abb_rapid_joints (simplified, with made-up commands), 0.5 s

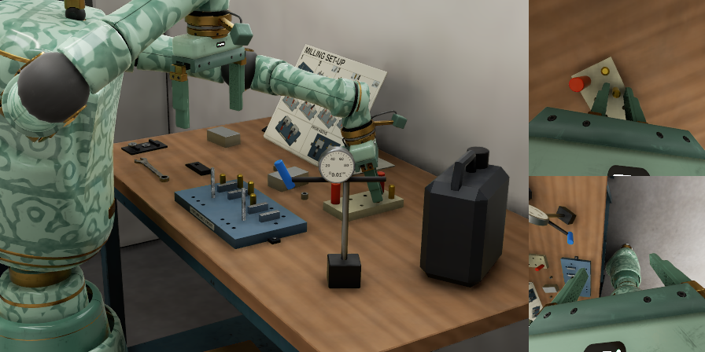R joints 149 67 -100 112 -120 147 -152, 397 -334 333, -1 0 -100, -61 -79 0, 110. L joints 91 8 -82 53 91 -89 -113, 697 69 38, 30 -3 -95, -9 -100 0, 26. Torso joints 224. Base. Camera 525 -1628 716, -3 93 -35, 100 3 -1
T_ROB_R: MoveAbsJ [148.6,67.0,-99.7,112.5,-119.5,147.4,-152.2], v10, fine, tool0;
T_ROB_R: g_MoveTo 110.0;
T_ROB_L: MoveAbsJ [91.2,8.0,-81.8,53.0,91.3,-88.6,-113.1], v10, fine, tool0;
T_ROB_L: g_MoveTo 26.2;
Set_torso [223.9];
Set_base [0.0,0.0,0.0];

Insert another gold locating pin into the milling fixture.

T_ROB_L: MoveAbsJ [91.2,8.0,-81.8,53.1,91.4,-88.7,-113.0], v10, fine, tool0;
T_ROB_L: g_MoveTo 0.2;
Set_base [-0.1,0.1,0.0];
